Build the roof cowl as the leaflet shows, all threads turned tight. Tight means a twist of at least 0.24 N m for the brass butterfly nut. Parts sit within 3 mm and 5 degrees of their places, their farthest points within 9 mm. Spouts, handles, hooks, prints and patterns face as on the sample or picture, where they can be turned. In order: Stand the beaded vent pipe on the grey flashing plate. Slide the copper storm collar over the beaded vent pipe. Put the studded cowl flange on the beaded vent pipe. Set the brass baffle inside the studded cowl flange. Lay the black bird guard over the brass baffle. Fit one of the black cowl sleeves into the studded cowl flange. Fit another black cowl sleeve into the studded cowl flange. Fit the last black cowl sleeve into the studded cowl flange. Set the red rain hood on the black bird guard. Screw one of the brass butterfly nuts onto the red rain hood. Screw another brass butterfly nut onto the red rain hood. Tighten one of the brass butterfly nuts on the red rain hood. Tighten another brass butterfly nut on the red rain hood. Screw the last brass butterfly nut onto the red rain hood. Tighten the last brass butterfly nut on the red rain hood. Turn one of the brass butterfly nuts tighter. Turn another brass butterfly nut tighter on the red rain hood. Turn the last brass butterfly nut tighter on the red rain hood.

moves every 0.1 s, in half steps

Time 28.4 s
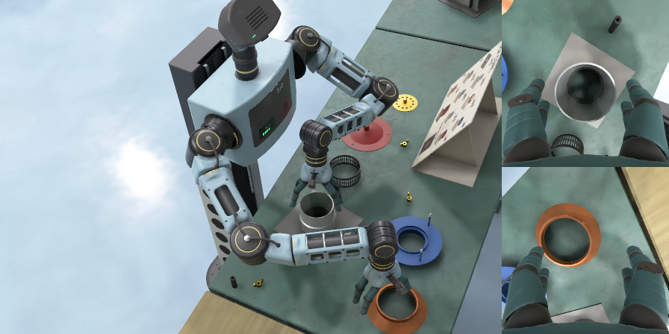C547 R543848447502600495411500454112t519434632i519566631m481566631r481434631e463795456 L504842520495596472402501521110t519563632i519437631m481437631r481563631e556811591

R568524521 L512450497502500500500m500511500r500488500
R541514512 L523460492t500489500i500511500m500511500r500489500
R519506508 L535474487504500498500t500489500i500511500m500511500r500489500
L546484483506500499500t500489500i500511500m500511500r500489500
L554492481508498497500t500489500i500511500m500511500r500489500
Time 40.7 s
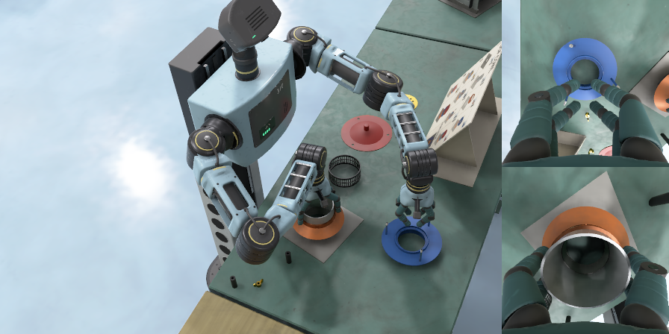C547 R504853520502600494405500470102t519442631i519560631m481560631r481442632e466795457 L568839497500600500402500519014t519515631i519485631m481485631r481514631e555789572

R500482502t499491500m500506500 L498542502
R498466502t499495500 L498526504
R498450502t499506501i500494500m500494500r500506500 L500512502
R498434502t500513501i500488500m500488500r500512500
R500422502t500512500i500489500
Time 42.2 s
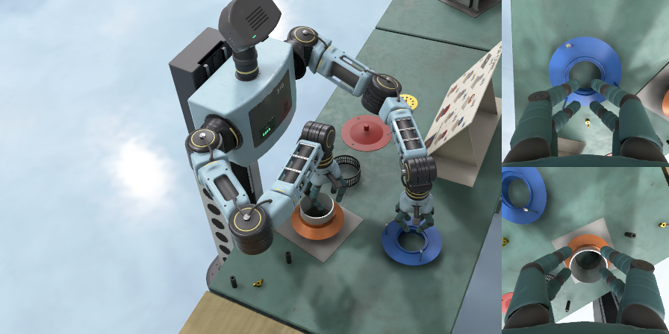C547 R512826508506599488410500457036t518475631i519527631m481527631r481471632e464777453 L569844497500600500402500519014t519515631i519485631m481485631r481514631e554792572

R528512424487476493500i500496500m500496500r500505500
R524512424487476493500t500506499i500493498m500493498r500508498
R514512421487474491500t500501500i500499500m500499500r500502500
R506512420489474491500m500499500r500501500
R496512419489474491500m500502500
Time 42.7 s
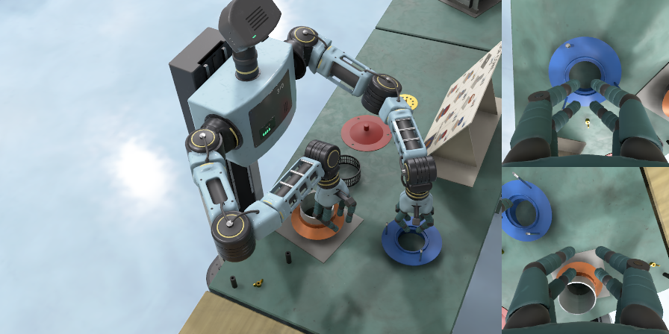C547 R517828491514597481420500441028t518478631i519522631m481522631r481478631e453778449 L569844497500600500402500519014t519515631i519485631m481485631r481514631e555792572

R488512420489476491500i500501500m500501500r500499500
R480512422489476491500
R474512423489476491500
R467512424489476491500
R463512426489476491500
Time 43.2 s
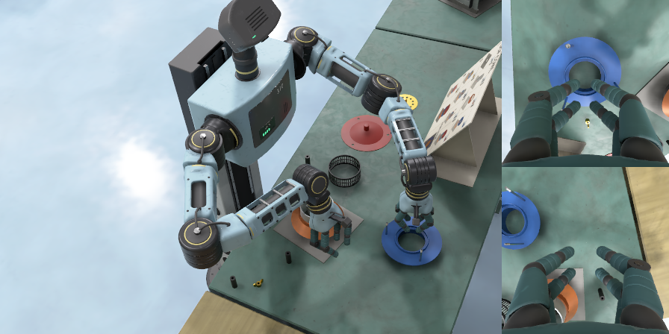C547 R513831473524594478432500427030t518477631i519523631m481523631r481477631e434778447 L568844497500600500402500519014t519515631i519485631m481485631r481514631e554792572

R463510432491478491500
R464508438493480491500
R469506453495486493500
R475506465494490495500
R486502480496494498500
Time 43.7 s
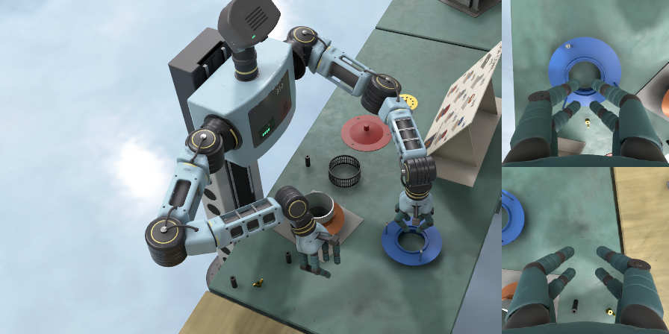C547 R506833460533592477442500418030t518477631i519523631m481523631r481477631e416778449 L568844497500600500402500519014t519515631i519485631m481485631r481514631e554792572

hold
hold
hold
L500508504
L498520504
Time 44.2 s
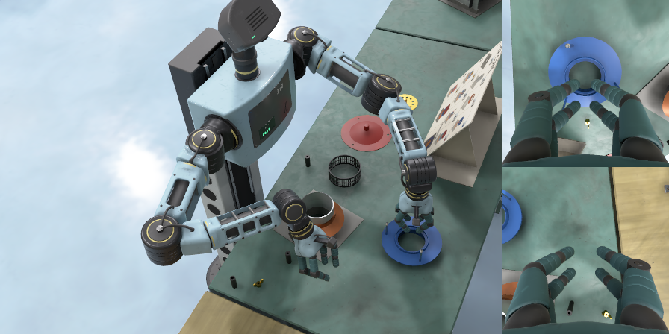C547 R506833459533591477443500418030t518477631i519523631m481523631r481477631e414778450 L568845497500600500402500519014t519515631i519485631m481485631r481514631e554792572

L500540504
L500556502
L500568502
L498572504
L500564504
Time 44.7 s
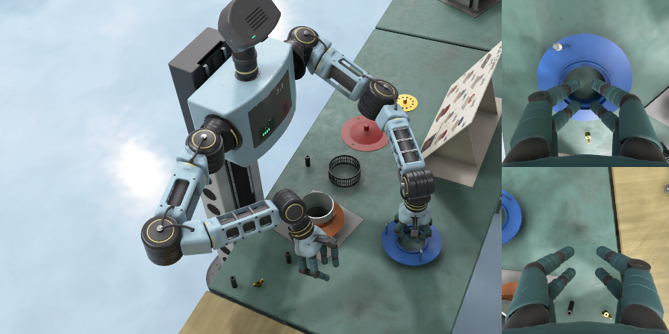C547 R506833459533591477443500418030t518477631i519523631m481523631r481477631e414778450 L568858497500600500402500519014t519515631i519485631m481485631r481514631e552796572

L500552504
L500534504
L498520504
L498510502
Lt500505500i500494500m500494501r500506501
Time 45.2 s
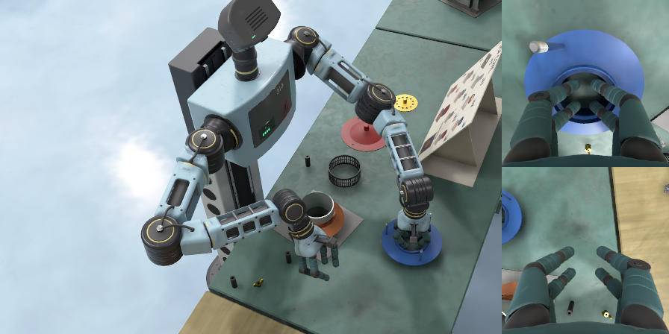C547 R506833459533591477443500418030t518477631i519523631m481523631r481477631e414778450 L568864497500600500402500519014t519515631i519485631m481485631r481515631e550799571

Lt500517500i500483500m500483501r500518501
L500498504m500484500r500517500
Lt500514500i500487500m500487500
Lt500514500i500485500m500485500r500513500
Lt500514500i500483501m500483501r500514501
Lt500515500i500481501m500480501r500515501
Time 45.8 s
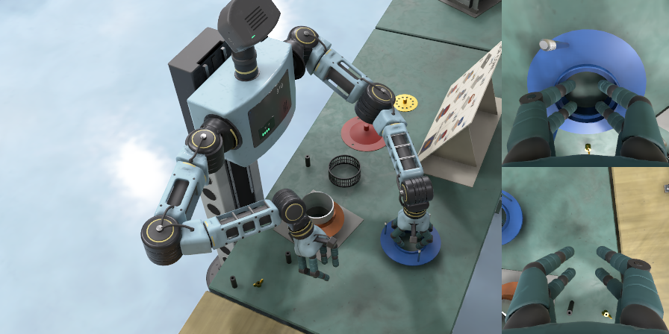C547 R506833459533591477443500418030t518477631i519523631m481523631r481477631e414778450 L568864497500600500402500519030t518525630i519479629m481479629r481524630e550799571

Lt501516501i500479502m500478502r500517501
Lt501517501i500477502m500476502r500518501
Lt501519502i500475502m500474502r500520501
Lt501520501i500472501m500471501r500522501
Lt501521501i500470501m500469501r500523501
Lt501522501i500468501m500467501r500524501
Lt501523501i500466500m500464500r500526500
Lt501525501i500464500m500462500r500527500
Lt502526501i500461500m500460499r500529500
Lt502527501i500459499m500458499r500531500
Lt502529500i500457498m500456497r500532499
Lt502530500i500456497m500454497r500534499
Lt502532500i500454497m500452496r500536499
Lt502533499i500452496m500450495r500537499
Lt502535499i500450495m500448494r500539498
Lt502536498i500449494m500447493r500541497
Lt502538498i500448493m500446493r500542497
Lt503539497i500447493r500544496
Lr500545496
Lr500547495
Lr500548494
Lr500549494
Lr500550493
Lr500551493
Lt503539497r500551492
hold
hold
hold
hold
hold
Lt504539497
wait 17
Lt505539497
hold
hold
hold
hold
hold
hold
hold
hold
hold
L500494504
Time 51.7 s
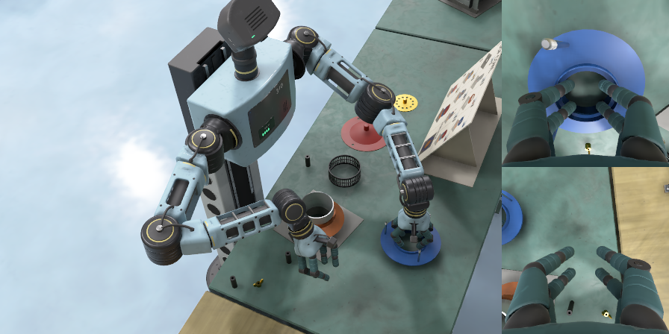C547 R506833459533591477443500418030t518477631i519523631m481523631r481477631e414778450 L568864497500600500402500519032t519526630i519478629m481478629r481525630e551799571

L500480504
L495460506500504498500
L487444507500510498500
L475440514500520500500
L466444517500528500500
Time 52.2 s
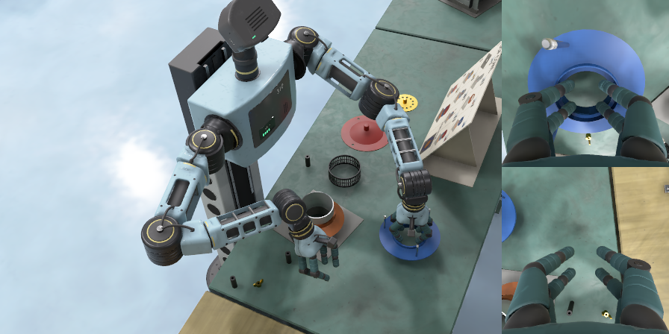C547 R506833459533591477443500418030t518477631i519523631m481523631r481477631e414778450 L567856497501600500403501524032t519526630i519478629m481478629r481525630e554797573

L458456520500536500500
L451466523502542500500e512502519
L447470525502544502500
L445472525502546502500
L445474525500546502500
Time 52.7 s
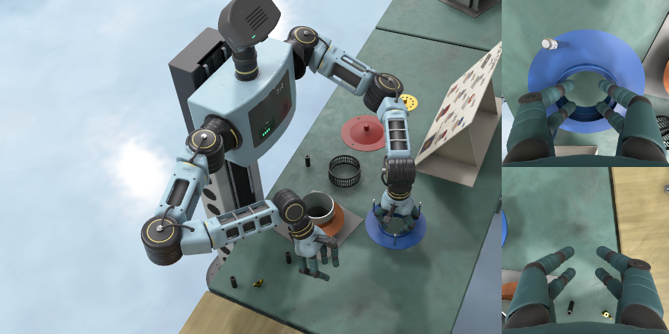C547 R506833459533591477443500418030t518477631i519523631m481523631r481477631e414778450 L557848501500600500414500551032t519526630i519478629m481478629r481525630e557796578

L447474525500546500500
L447474525500546500500
L445474525502546502500
L445474523502546502500
L447474523502546502500
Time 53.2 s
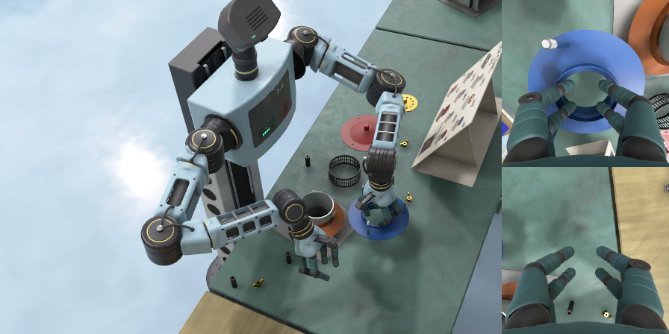C547 R506833459533591477443500418030t518477631i519523631m481523631r481477631e414778450 L545843506500600500436500577032t519526630i519478629m481478629r481525630e559795581

L447474523500546500500
L447474525500544500500
L447474525500544500500
L447474525502544502500
L447478523502546502500e504478496
